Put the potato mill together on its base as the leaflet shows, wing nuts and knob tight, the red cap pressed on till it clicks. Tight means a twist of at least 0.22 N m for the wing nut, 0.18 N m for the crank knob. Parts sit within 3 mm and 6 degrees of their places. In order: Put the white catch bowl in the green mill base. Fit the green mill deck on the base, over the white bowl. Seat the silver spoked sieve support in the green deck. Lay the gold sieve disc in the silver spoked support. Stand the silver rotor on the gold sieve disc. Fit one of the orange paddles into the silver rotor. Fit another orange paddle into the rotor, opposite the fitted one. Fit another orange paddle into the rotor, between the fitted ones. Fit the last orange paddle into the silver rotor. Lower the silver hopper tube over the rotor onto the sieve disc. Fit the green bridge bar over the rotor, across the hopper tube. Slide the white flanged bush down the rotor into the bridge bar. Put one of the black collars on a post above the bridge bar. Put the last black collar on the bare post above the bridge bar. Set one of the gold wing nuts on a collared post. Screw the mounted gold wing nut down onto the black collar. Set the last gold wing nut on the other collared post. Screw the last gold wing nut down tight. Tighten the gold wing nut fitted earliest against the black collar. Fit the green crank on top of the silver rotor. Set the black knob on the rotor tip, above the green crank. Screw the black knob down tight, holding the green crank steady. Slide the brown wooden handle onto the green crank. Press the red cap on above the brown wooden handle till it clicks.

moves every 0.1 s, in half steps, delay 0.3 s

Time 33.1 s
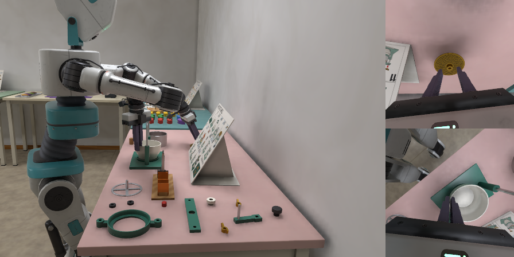C513 R442600573504600505563494577004e480532507 L512608654544588516464500593046e415518655

R500506500
hold
R500502500
hold
hold
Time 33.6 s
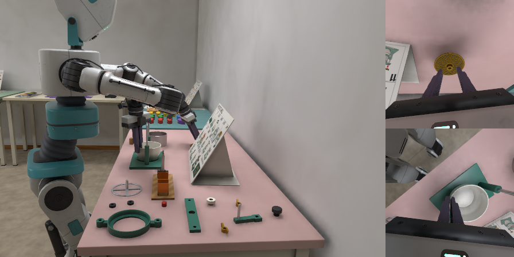C513 R442602573505600506563492577005e480533506 L512608654544588516464500593046e415518655

R500502500500500500514
R500500500
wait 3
R500496500
R499478498
R498454496
R494432489
